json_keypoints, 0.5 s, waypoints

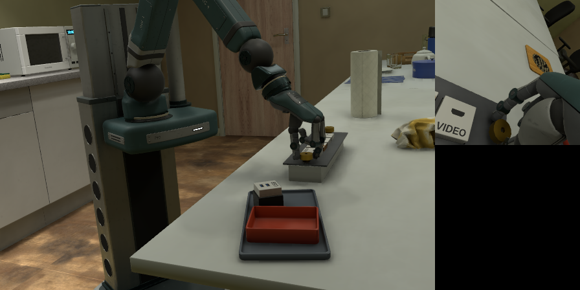R 583 104 59, 0 0 -100, 99 16 0, 5, tips 1 32 124, 29 59 126, 7 44 70. Base. Camera 1216 -566 318, -80 55 -24, 58 81 -8
{"arm": {"points": [582.9, 103.2, 179.3, 570.4, 101.6, 59.3, 594.8, 105.5, 59.3], "thumb": [0.6, 31.8, 124.3], "index": [29.0, 59.1, 125.9], "middle": [6.9, 43.9, 70.1]}, "base": [0.0, 0.0, 0.000]}

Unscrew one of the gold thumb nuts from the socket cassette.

{"arm": {"points": [583.2, 103.4, 178.7, 563.9, 100.2, 58.7, 602.1, 106.4, 58.7], "thumb": [13.0, 22.0, 124.2], "index": [17.2, 68.7, 125.8], "middle": [6.9, 43.9, 69.8]}}
